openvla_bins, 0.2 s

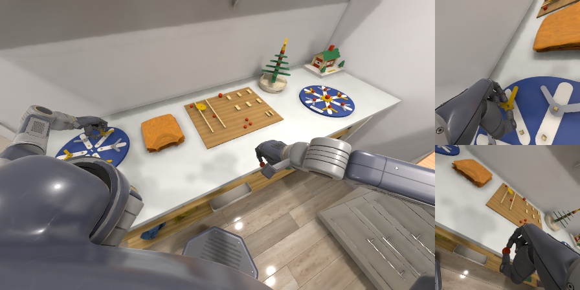R 160 70 511, 0 60 80, -34 -75 57, 5, tips 18 32 107, 18 60 108, 6 46 63, -10 43 56, -22 42 51. L -578 -54 731, 0 60 80, -22 78 -59, 9, tips 18 -29 107, 18 -63 108, 6 -44 67, -10 -41 60, -22 -41 55. Base. Head 20 53. Camera 583, 0 -60 -80

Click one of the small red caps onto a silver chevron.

128 128 128 128 128 128 0 128 128 128 128 128 128 128 128 128 128 128 128 128 128 128 128 129 130 129 129 129 0 128 128 128 128 128 128 128 128 128 128 128 128 128 128 128 128 128 128 128 128
